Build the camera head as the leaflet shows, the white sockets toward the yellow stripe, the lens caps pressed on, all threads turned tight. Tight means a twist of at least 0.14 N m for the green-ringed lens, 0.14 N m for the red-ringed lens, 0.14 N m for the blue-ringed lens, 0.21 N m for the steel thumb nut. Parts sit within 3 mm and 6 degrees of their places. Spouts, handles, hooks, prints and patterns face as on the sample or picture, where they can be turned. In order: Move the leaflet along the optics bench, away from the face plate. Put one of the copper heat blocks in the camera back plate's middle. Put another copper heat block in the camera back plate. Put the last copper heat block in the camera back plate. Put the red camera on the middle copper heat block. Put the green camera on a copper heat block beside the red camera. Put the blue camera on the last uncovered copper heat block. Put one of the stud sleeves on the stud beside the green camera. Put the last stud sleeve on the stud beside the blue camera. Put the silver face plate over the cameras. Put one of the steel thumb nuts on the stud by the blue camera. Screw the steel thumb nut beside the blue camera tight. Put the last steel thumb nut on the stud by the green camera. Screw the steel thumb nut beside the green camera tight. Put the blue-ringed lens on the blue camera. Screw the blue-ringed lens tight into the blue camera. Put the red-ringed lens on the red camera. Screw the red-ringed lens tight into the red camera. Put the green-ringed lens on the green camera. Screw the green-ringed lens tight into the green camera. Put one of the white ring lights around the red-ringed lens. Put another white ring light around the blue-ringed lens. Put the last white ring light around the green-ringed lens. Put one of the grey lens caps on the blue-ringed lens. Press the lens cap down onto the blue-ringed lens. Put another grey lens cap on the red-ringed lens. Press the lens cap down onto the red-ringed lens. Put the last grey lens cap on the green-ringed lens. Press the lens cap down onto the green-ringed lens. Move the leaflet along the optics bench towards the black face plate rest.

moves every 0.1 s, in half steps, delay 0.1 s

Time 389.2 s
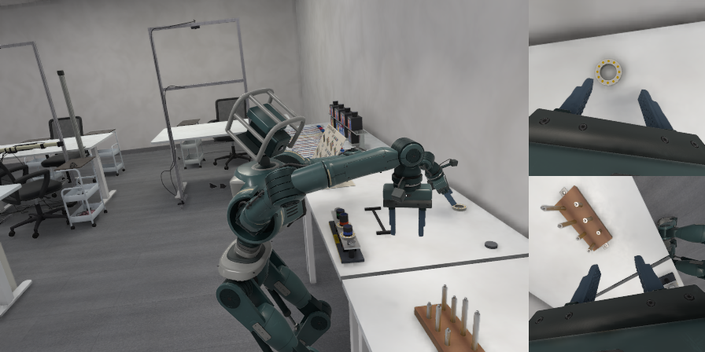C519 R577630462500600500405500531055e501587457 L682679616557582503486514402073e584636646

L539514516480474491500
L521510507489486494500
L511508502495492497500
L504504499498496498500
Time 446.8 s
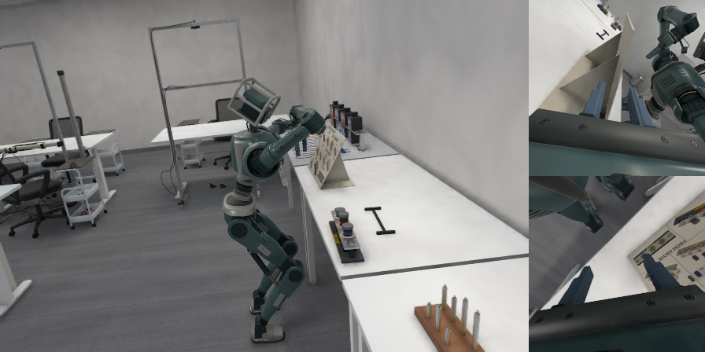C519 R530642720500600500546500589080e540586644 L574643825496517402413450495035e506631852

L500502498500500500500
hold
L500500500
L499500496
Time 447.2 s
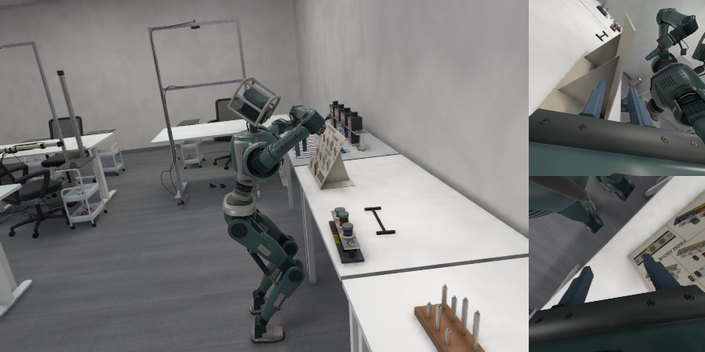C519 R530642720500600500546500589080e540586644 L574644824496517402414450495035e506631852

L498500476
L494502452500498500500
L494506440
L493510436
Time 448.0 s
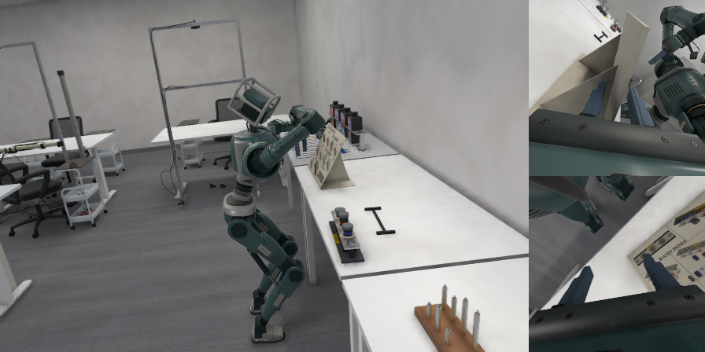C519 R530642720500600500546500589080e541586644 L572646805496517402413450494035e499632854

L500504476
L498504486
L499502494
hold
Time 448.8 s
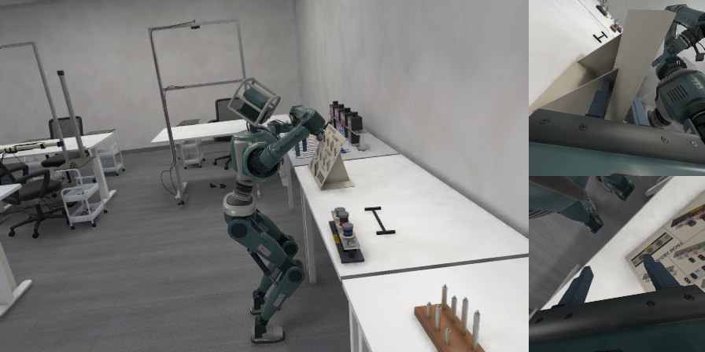C519 R530642720500600500546500589080e541586644 L572647799497517402413450494017e499632855

hold
hold
hold
hold
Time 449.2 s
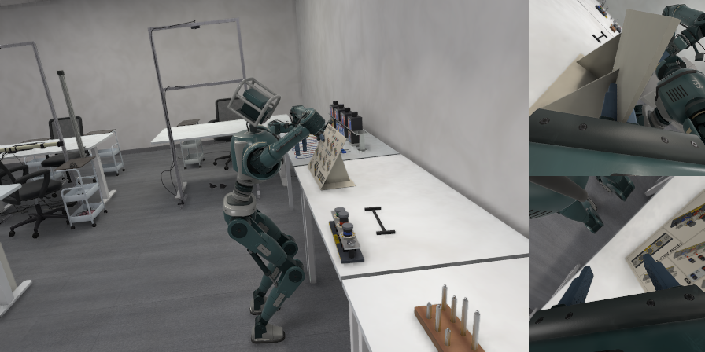C519 R530642720500600500546500589080e540586644 L572647799497517402413450494003e499632854

L502500500500498502500
hold
L500500500
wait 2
L500478500
L500456500498500500500e498486498
L500440500496500499500e502484500
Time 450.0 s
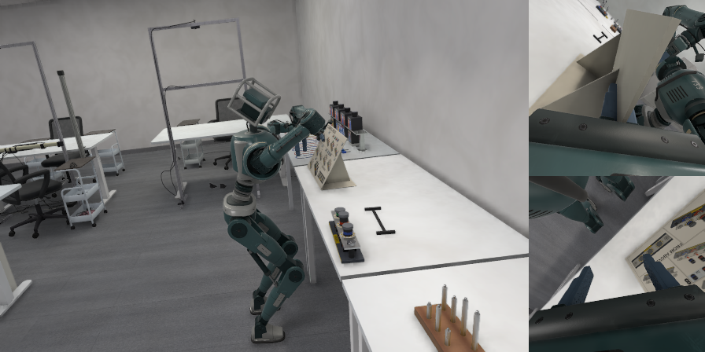C519 R531642720500600500546500589080e540586644 L572646799497518402414450493003e499632855

L500438500e502488500
L500438500494500499500e504488499
L500438498e500484498
L500438498494500499500
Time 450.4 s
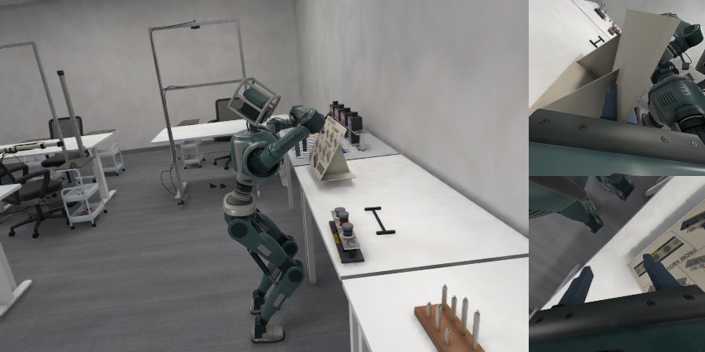C519 R531642720500600500546500589080e541586644 L572631799497516401414450495003e499627854

L502438500
L502438500494500499500
L500444500
L500456500494500501500
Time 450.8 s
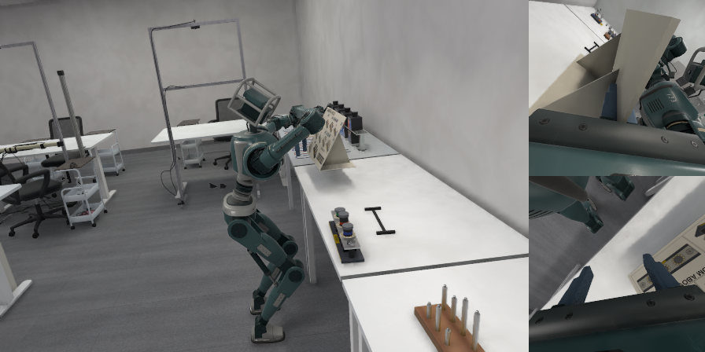C519 R530642720500600500546500589080e540586644 L572620799497515401413450495003e500625854

L500470500
L500482500
L500488500496498499500
hold
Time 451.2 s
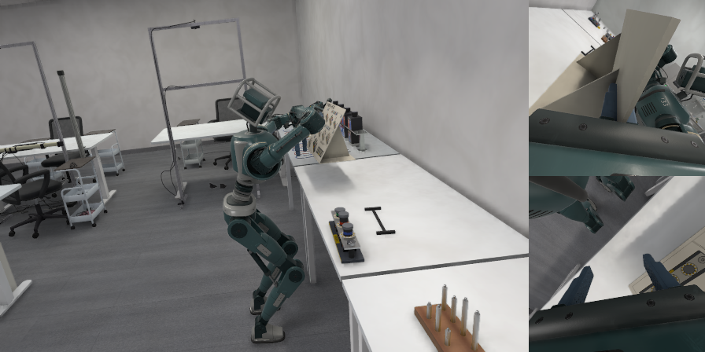C519 R531642720500600500546500589080e540586644 L572613799497514401414450496003e501623853

L500496500496500501500
L500498500
hold
hold
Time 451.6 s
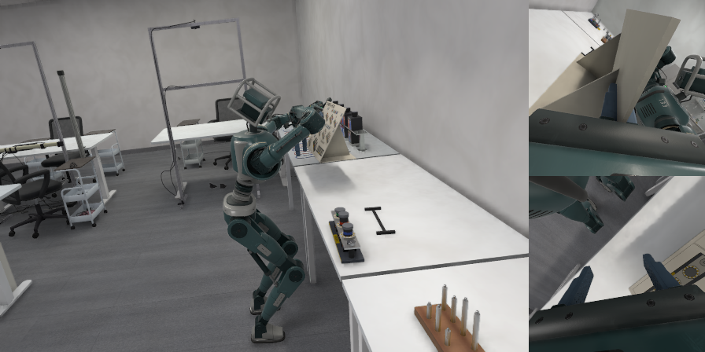C519 R531642720500600500546500589080e540586644 L572612798497513401414450496003e501623853

B501498499
B502495497
B503491495
B504487493
B506484492
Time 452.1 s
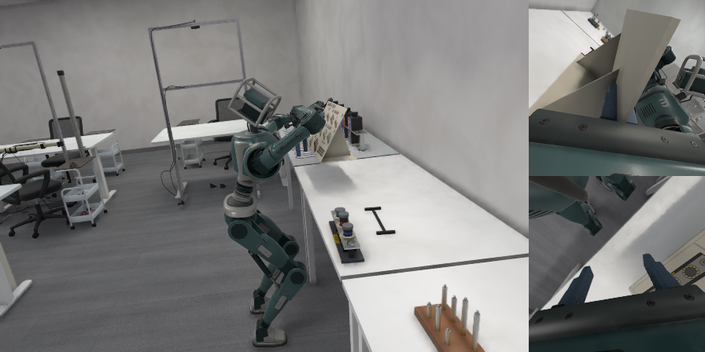C519 R532642716500600500547500588080e541586640 L574612795496513401414450497003e504624849

B507481490
B508478488
B509475486
B510472485
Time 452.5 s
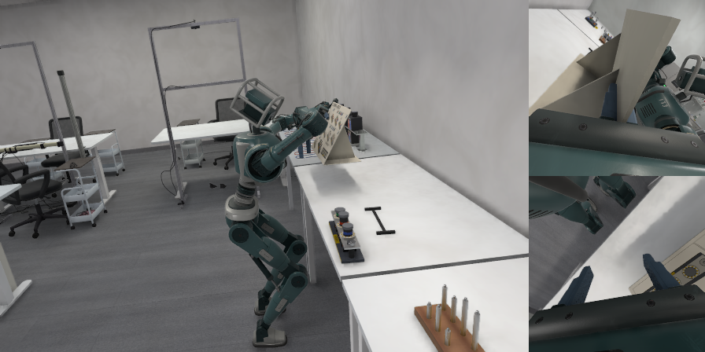C519 R535642707500600500550500587080e542586631 L579612784493513401414450499003e510624842

B511470483
B511468482
B512466481
B513464481
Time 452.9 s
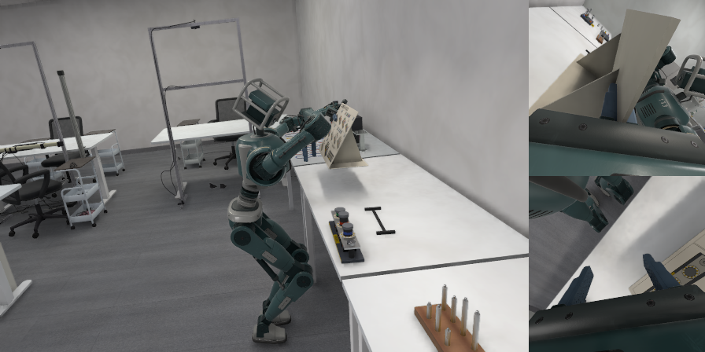C519 R540642688500600500555500584080e542586610 L589612763487513402414450504003e525624822

L500498500496500501500 B513463480
B513463480
B513462479
B514462479
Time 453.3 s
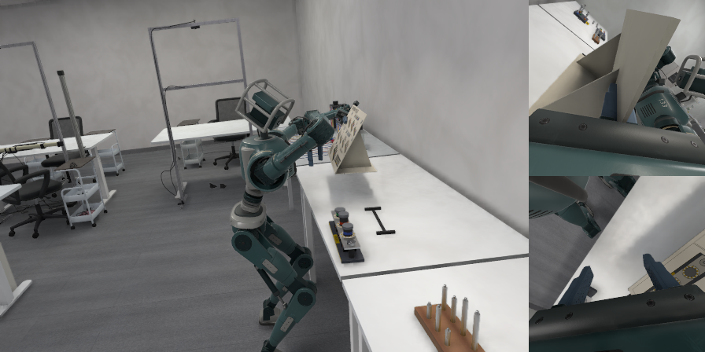C519 R544642667500600500560500580080e542586589 L598612739481513403414450510003e538624801

L500498498 B514462479
B513463480
B512464480
B512465481
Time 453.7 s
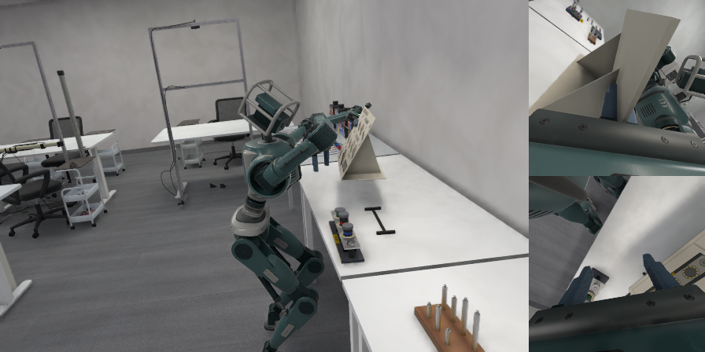C519 R547642646500600500565500576080e540586568 L605612713475513404415450515003e549624780

B512466482
B512468483
B511471483
B509473485
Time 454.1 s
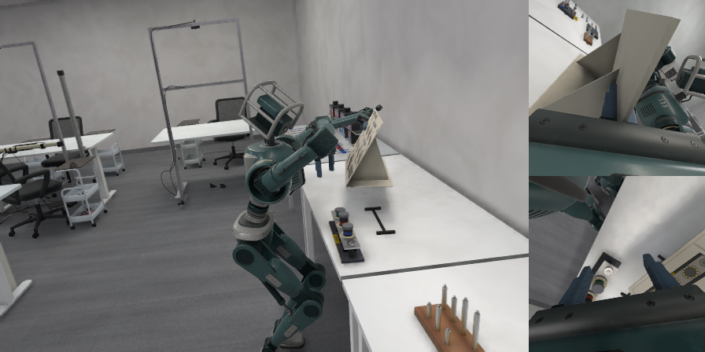C519 R549642629500600500568500573080e538586554 L610612693470513405416450520003e556624766

B508476487
B508479489
B507482490
B505485491
